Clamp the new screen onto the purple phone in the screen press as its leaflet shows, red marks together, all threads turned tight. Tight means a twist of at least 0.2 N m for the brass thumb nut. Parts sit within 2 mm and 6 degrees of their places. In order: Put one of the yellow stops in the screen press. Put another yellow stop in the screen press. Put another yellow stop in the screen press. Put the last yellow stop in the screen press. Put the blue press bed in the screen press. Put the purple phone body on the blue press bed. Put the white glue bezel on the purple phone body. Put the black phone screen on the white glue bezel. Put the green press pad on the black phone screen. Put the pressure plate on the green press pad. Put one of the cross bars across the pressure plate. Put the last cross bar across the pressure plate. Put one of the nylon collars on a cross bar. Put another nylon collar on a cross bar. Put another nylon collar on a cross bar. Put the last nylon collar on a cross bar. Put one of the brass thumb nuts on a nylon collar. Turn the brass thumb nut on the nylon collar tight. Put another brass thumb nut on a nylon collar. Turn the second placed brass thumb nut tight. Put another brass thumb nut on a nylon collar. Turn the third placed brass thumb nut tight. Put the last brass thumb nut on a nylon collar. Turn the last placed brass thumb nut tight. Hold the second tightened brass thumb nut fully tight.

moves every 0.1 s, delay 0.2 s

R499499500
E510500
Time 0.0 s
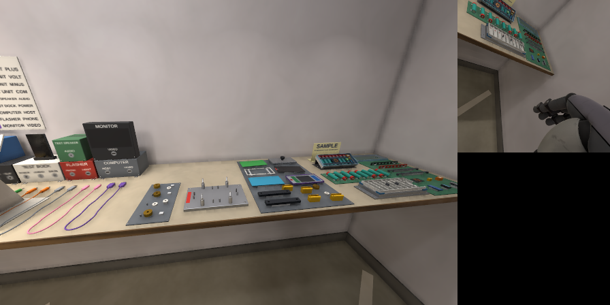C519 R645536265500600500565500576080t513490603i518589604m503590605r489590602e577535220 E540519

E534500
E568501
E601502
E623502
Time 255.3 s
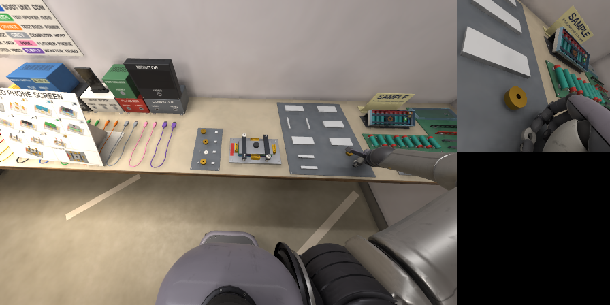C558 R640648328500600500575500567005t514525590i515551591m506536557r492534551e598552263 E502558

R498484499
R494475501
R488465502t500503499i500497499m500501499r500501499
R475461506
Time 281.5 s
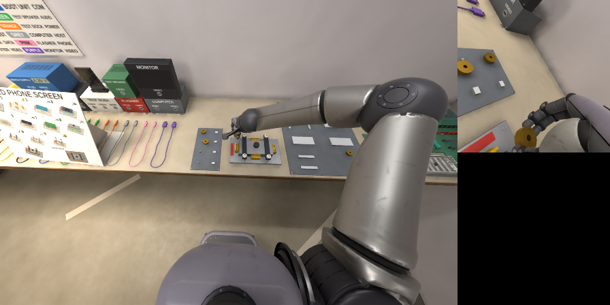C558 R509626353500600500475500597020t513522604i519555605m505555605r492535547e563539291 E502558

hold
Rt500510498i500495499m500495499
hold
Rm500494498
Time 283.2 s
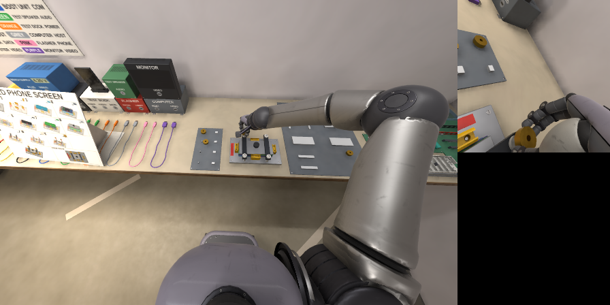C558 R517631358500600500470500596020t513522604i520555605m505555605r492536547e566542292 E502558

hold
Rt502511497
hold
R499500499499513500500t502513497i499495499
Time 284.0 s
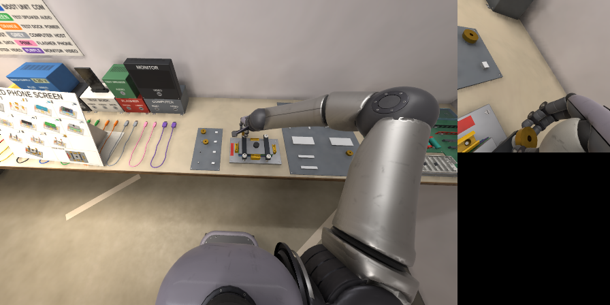C558 R517632358500600499488501599020t513522604i520554605m505555605r492536547e565543293 E502558

R499500499501575499500t502517495i499492498m500491497
R499500499501575499500
R498500498500575499500
R498500498500550499500t501509498i499496499m500495499
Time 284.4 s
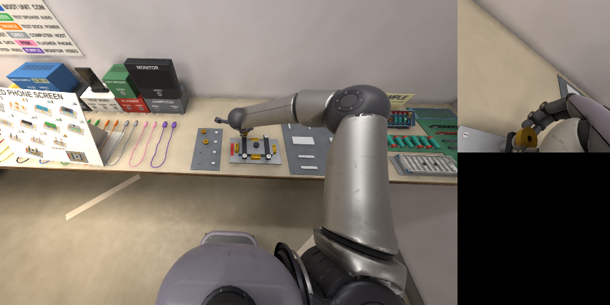C558 R517632358500600500562500579019t512522604i520554605m505555605r492536547e553546298 E502558

R498500498500507500500t501500500i501500500m499500500
R498500498500465500500t500498500i500501500m500501500
R499500498500440500500t501497500i500502500m500502499
R499499498500429500500t500496500i500504500m500503500
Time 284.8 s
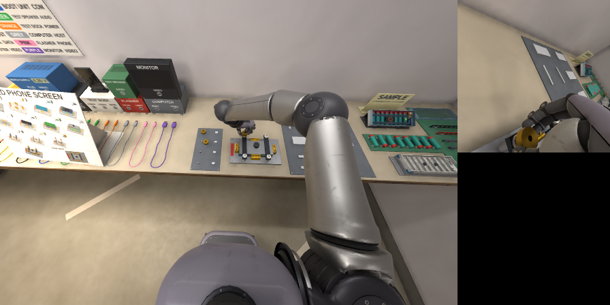C558 R517632358500600500590500544021t512522604i520555605m505557606r492536547e542551301 E502558

R499499498499426500500t500492500i500509500m500508500r500499502
R498499497499425500500t500492500i500509500m500509500r500499504
R499499497499425500500i500507500m501506500r500498505e545497483
R498497502500437501500t500498500r500499505
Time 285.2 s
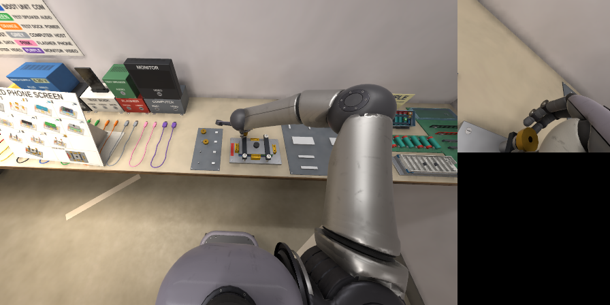C558 R517632358500600500535500594034t512516604i520562605m505562606r492535548e554545297 E502558

R497496510501459501500r500499504
R493495515r500500503
R487496513
R485498509
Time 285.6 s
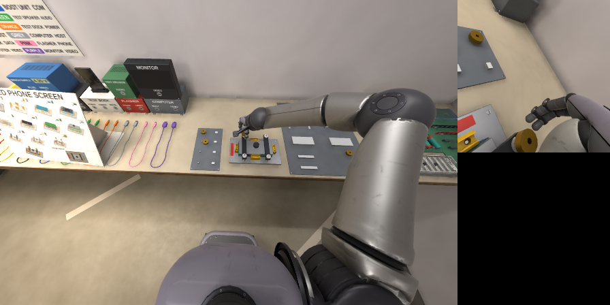C558 R516632359500600499473501596042t512512604i520566605m506566605r492534554e565544293 E502558

R485498510
R488499513t502507500
R494499517t501509500
R501499517t499511500
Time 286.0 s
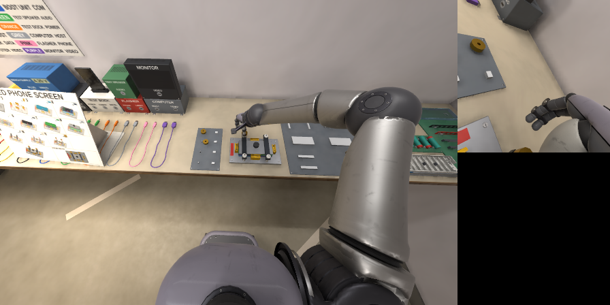C558 R512631363500600499469501595048t513505604i520566605m506566605r492534555e562545295 E502558

R508499515t497511500
R514500510t496508499
R517500503t495503499
R516500495
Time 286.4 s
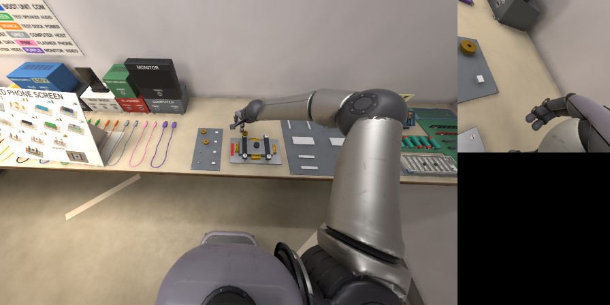C558 R513631367500600500470500595037t515516605i520566605m506566605r492534555e560546296 E502558

R512499489t497497500
R507499485t498494501
R501500483t499491501
R494500483t501488502
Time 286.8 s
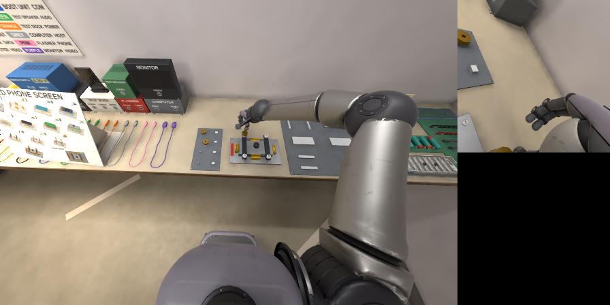C558 R517631366500600500470500595031t511522603i520566605m506566605r492534555e563546295 E502558

R487500485500500500500t504486502
R482500490t507486501
R479499497t511491501
R481499505t512498501
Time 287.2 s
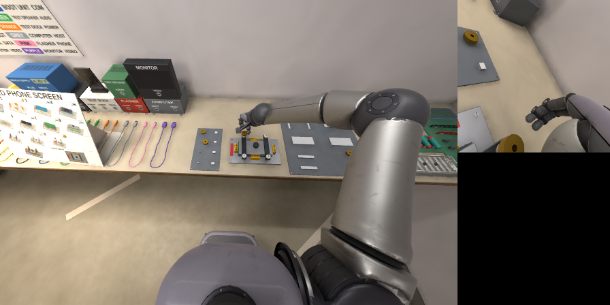C558 R516631362500600500470500595042t504511604i520566605m506566605r492534555e563544293 E502558

R486499511t510503501
R493500515t505506500
R501500515t502507500
R507499513t499507500
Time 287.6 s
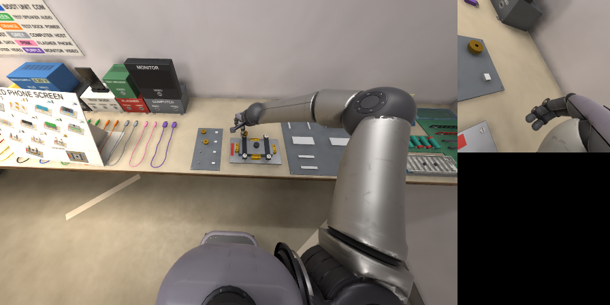C558 R512631364500600500470500595049t517504605i520566605m506566605r492534555e561545295 E502558

R513499508t497506500
R516499503t495504499
R517500496t493502499
R515500490t491498500
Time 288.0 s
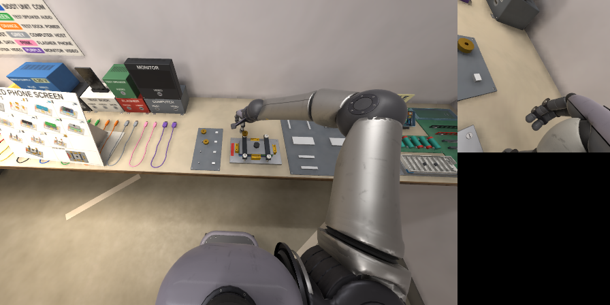C558 R514631368500600500470500595040t521514605i520566605m506566605r492534555e560547296 E502558

R510501484t490494501
R503501482t490489501
R496502481t493485502
R489502484t498481502
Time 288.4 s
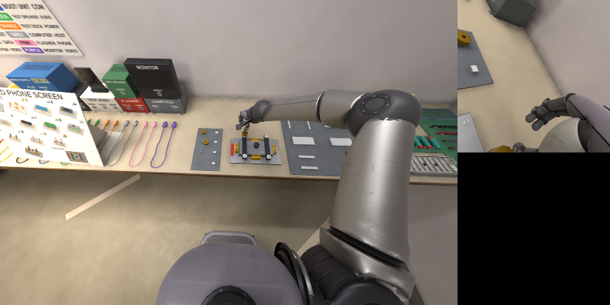C558 R517631366500600500470500595029t512525602i520566605m506566605r492534555e563546294 E502558

R484501489t503481502
R481501496t509485501
R481500504t512493501
R486500510t511500501
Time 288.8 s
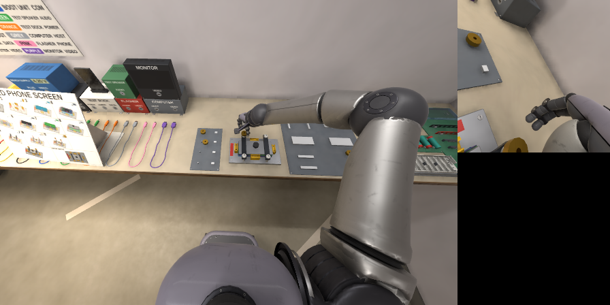C558 R515631362500600500470500595048t503506604i520566605m506566605r492534555e563544294 E502558

R493499515t508505501
R501499515t504508500
R508499513t501510500
R513500509t497510500
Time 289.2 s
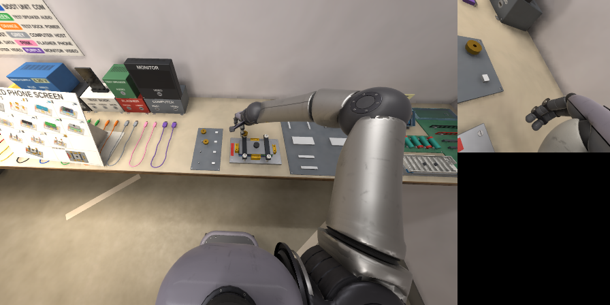C558 R511632365500600500470500595052t517501604i520566605m506566605r492534555e560545296 E502558

R516500504t495510500
R517500497t491508500
R516500490t489504500
R511501484t489498500
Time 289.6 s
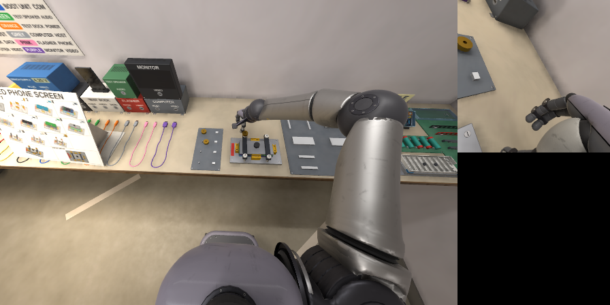C558 R515631368500600500470500595039t522515604i520566605m506566605r492534555e561547296 E502558

R505501481t489492501
R497502481t492487501e501492496
R490502484t496482502
R484502489t501480502
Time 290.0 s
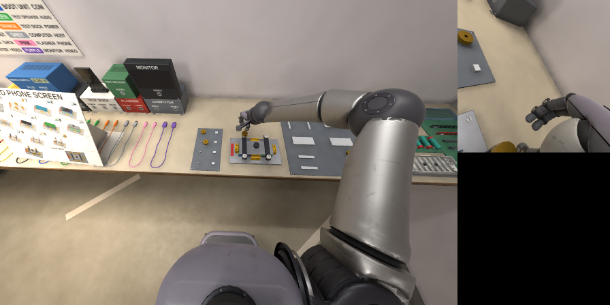C558 R517631364500600500470500595027t509527602i520566605m506566605r492534555e563545294 E502558

R480501495t506481502
R480500503t512488502
R485499510t515497502
R492499515t513504501
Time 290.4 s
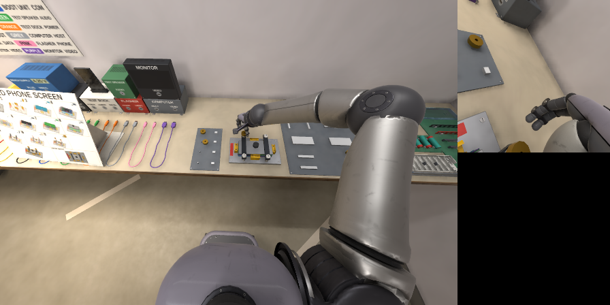C558 R513632362500600500470500595051t502503603i520566605m506566605r492534555e561543294 E502558

R500500516t509509501
R508500513t504511500
R513500509t499511500
R516500503t497511500
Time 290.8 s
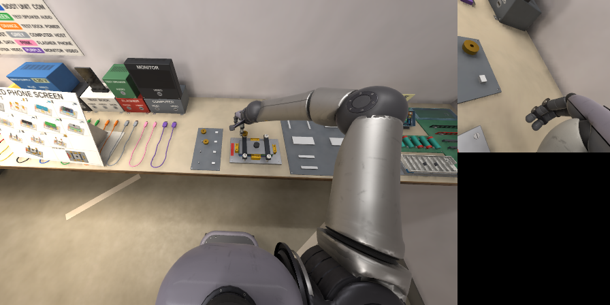C558 R512632366500600500470500595051t519502604i520566605m506566605r492534555e558545296 E502558

R517500497t492508500
R516501490t490504500
R511501484t488499500
R504501481t489493501
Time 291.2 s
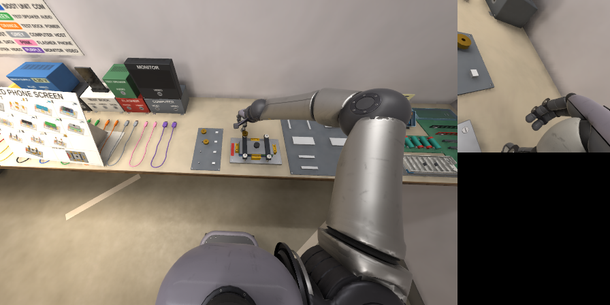C558 R516631368500600500470500595035t522519604i520566605m506566605r492534555e561546296 E502558

R497501481t490487502
R493502484t494482502
R492502487t499478503
Rt505476502
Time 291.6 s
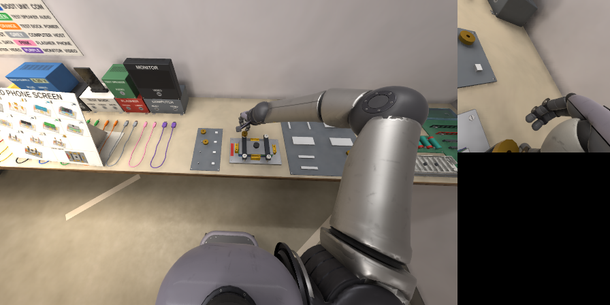C558 R517631364500600500470500595026t506528602i520566605m506566605r492534555e562544293 E502558

Rt509480502
Rt512489501
Rt508499500
Rt503508500
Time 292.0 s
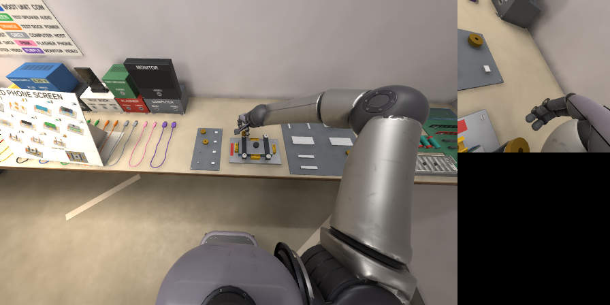C558 R515632362500600500470500595051t508503604i520566605m506566605r492534555e562543294 E502558

R500499499t500510500
R500499499t499508500
R501499500t499508500
Rt499508500
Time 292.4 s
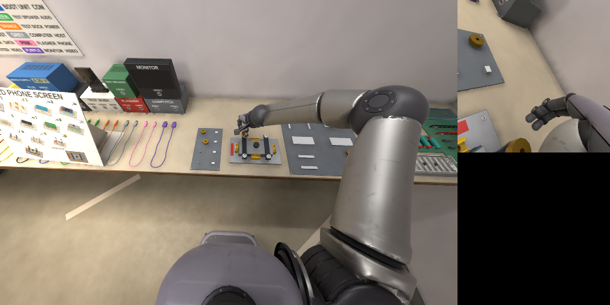C558 R515632361500600500470500595048t513506604i520566605m506566605r492534555e562543294 E502558

Rt499509500
Rt499509500
Rt499510500
R499499501t498510499
R498499501t498511499
R494499502t498511499
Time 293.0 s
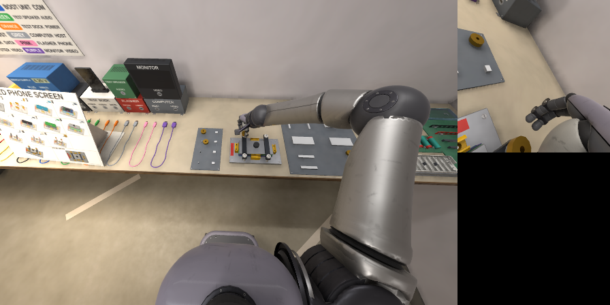C558 R516632361500600500470500595045t513508605i520566605m506566605r492534555e563543294 E502558

R489499503t498512499
R486499508
R486499512t500513499
R490499517t501515498
R497500519t499516498
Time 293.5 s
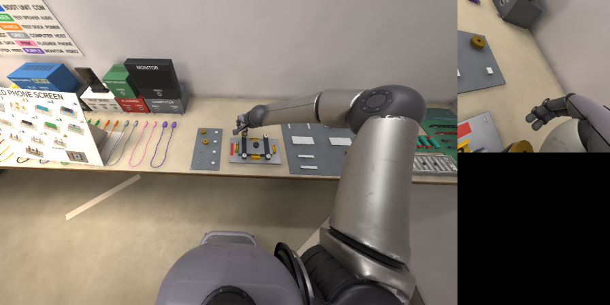C558 R514632362500600500470500595046t511508605i520566605m506566605r492534555e561543295 E502558

R505500517t496513498
R511500512
R514499505t499495501
R514499499t501490502
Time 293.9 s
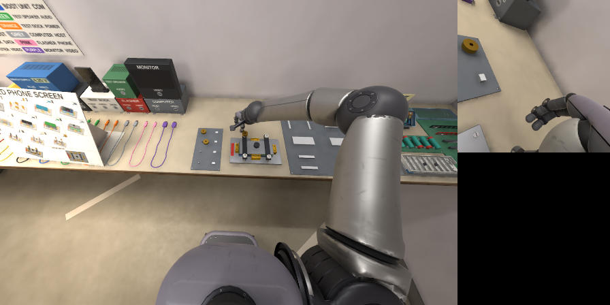C558 R512632366500600500470500595032t513522603i520566605m506566605r492534555e558545296 E502558

R513499493t501490501
R510500487t501492501
R504500483t500491501
R498500481t501488501
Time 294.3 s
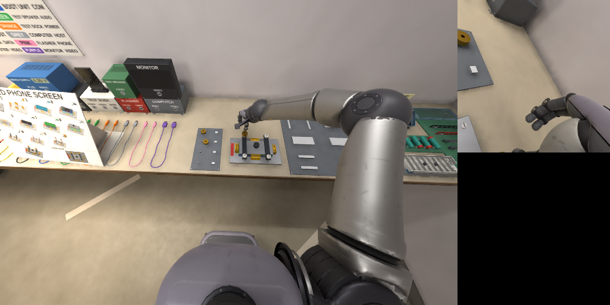C558 R517632368500600500470500595035t512519604i520566605m506566605r492534555e561546295 E502558

R490500483t503487501
R484500487t506488501
R480499495t508493500
R481499502t509498500
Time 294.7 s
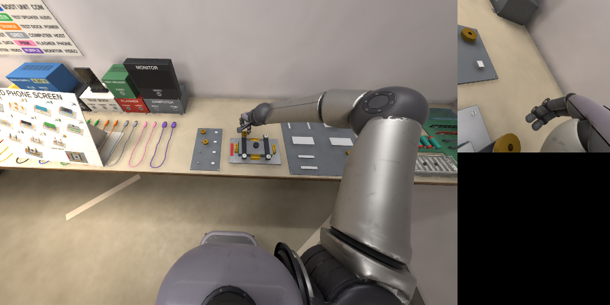C558 R517632363500600500470500595041t507512604i520566605m506566605r492534555e562544294 E502558

R485500509t506503500
R491500513t503505500
R498500515t500507500
R504499514t498507500
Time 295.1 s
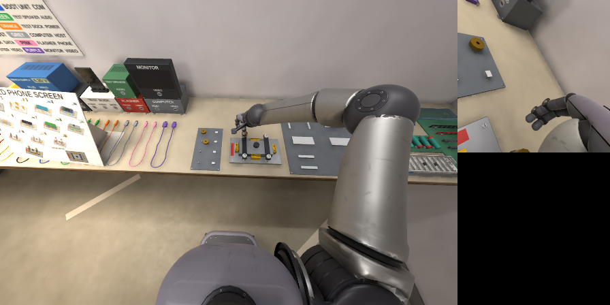C558 R513632363500600500470500595050t516504604i520566605m506566605r492534555e560544295 E502558

R510499511t496506500
R515499506t494507500
R518499500t492506500
R517500493t490502500e510494494
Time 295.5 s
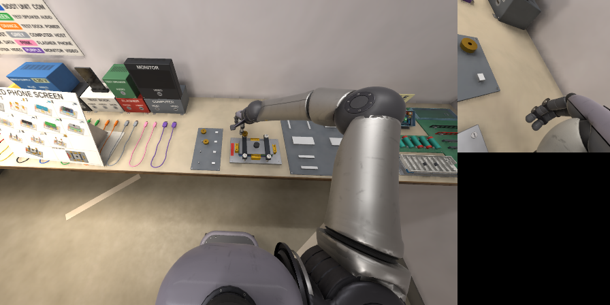C558 R513632367500600500470500595045t521509604i520566605m506566605r492534555e558546297 E502558

R513500487t489497500e507491494
R507501482t490493500
R499501481t493489501
R493501482t500492502i500496500m500496500
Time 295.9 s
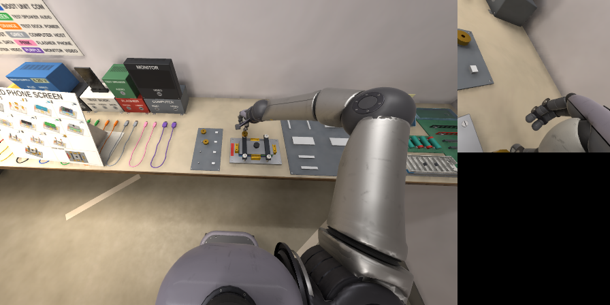C558 R517632367500600500470500595031t514522603i520566605m506566605r492534555e561545295 E502558

R494502480t506498501i500498499m500498499
R497502479t509506500i499496500m500496499r500500498
R498501481t508497501i500499500m500499500r500500501
Rt509494502r500500501
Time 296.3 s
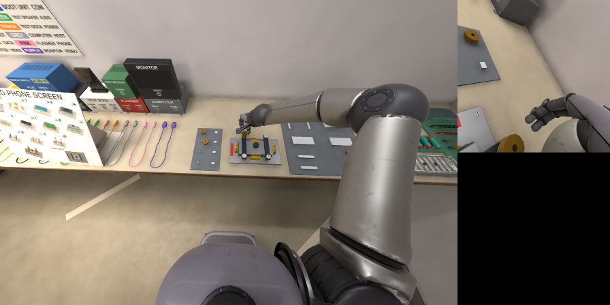C558 R517632362500600500470500595032t503519603i520564605m506564605r492534555e561542293 E502558

R497499494t510494501r500500501
Rt505497500
Rt501500500
Rt498501500
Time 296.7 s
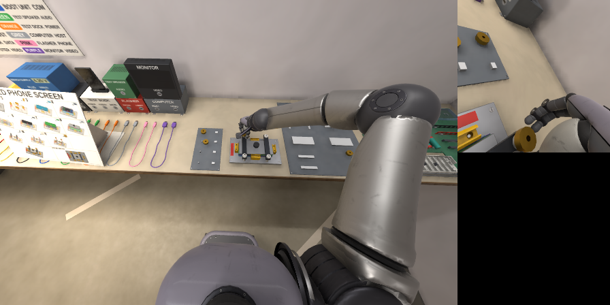C558 R517632358500600500470500595034t512516605i520563605m506563605r492534556e564542293 E502558

hold
hold
Rt500505500i500495500m500495500
R499499499t500505500
Rt500505500i500495500m500495500
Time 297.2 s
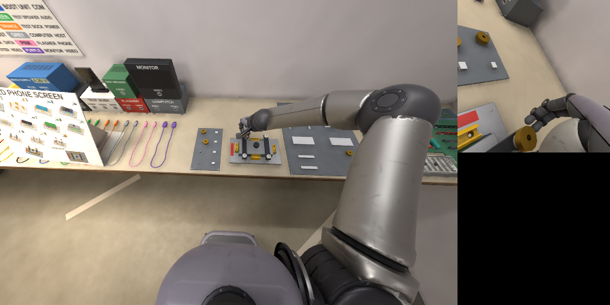C558 R517633358500600500470500595034t513516604i520563605m506563605r492534556e564542292 E502558

Rt500504500i500495500m500495500
Rt500504500i500495500m500495500
R499499499500502500500t500499500i500495500m500499500
R499500499500515500500t500509498i499496499m500496498r500500499
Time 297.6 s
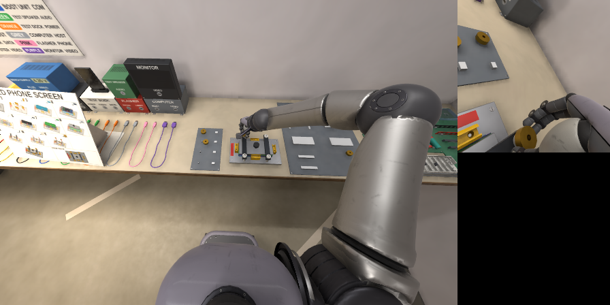C558 R517633358500600500470500595023t513521605i520557605m506557605r492534556e564542292 E502558

R499500499500529500500t501519494i498493497m499492496r500500497
R499499499500540500500t502523493i498491497m499490496
R499499499501543499500t503517495i499493498m499492497
R500499499501532499500i499493498m500491497r500500498
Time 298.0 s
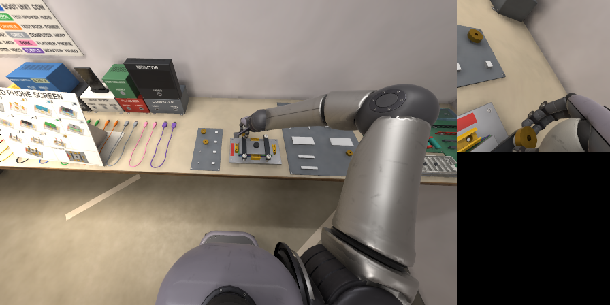C558 R517633358500600499482501598020t512522604i520555605m506556605r492534554e563542293 E502558

R500499499501519499500t504517494m500490496r500500498
Rt505520493i498491497m499489496r500500498
Rt506522492i498490497m499488495r500500498
Rt506523492m499487495r500500498
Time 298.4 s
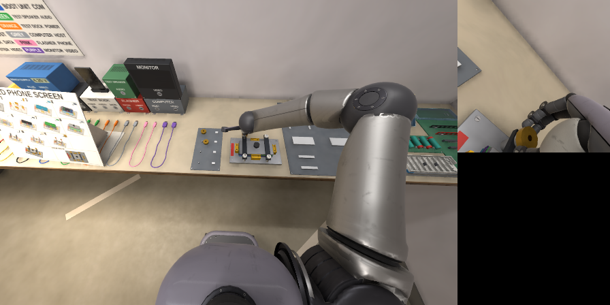C558 R517633358500600500519500598019t511523604i520555605m506557605r492534552e558543295 E502558

Rr500500498
R501499499500504500500i499489496r500501498
R501499499500512500500
R501499499500520500500
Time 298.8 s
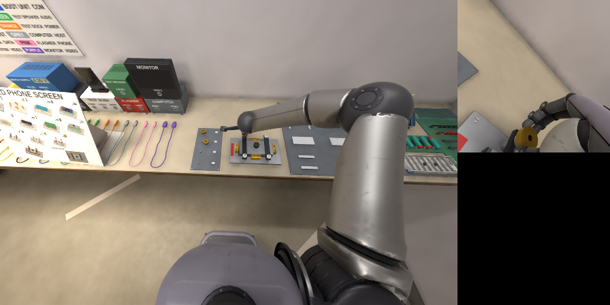C558 R517633358500600500522500598019t511524604i520555605m505556605r492534549e558543295 E502558

R500499499500525500500
R499499499500522500500t507523491i497490497r500501499
R500499499500515500500
hold
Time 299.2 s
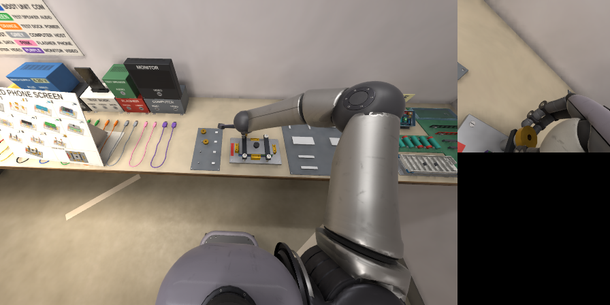C558 R517633358500600500538500593018t511524604i521554605m505556605r492535548e555543296 E502558

hold
hold
hold
R500499499500508500500
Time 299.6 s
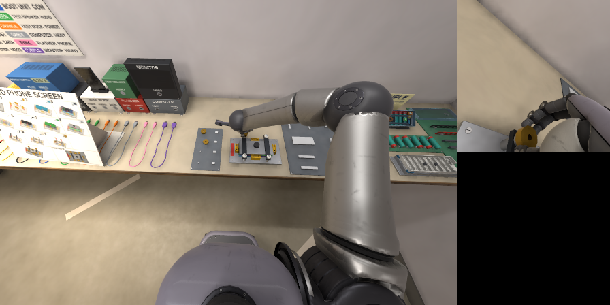C558 R517633358500600500549500587018t511524604i521554605m505556605r492536547e552544297 E502558

R500499499500517500500t508523491
R500499499500523500500
R500499499500525500500
R500499499500519500500
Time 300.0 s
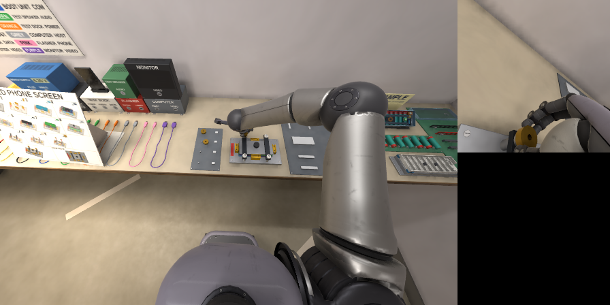C558 R517633358500600500557500582018t511524604i520554605m505556605r492536547e551544298 E502558

hold
Rt509523491i497489496
hold
hold
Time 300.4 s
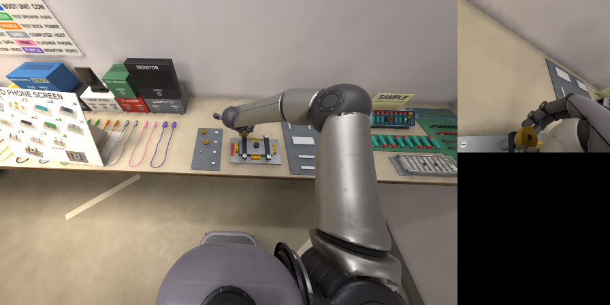C558 R517633358500600500572500569018t511524604i520554605m505556605r492536547e547546299 E502558

R500499498500487500500
R500499498500475500500t507518494i499492497m499490496
R500499498500473500500t502506499i500497499m500497499
R500499498500480500500t498499500i500501500m500501500
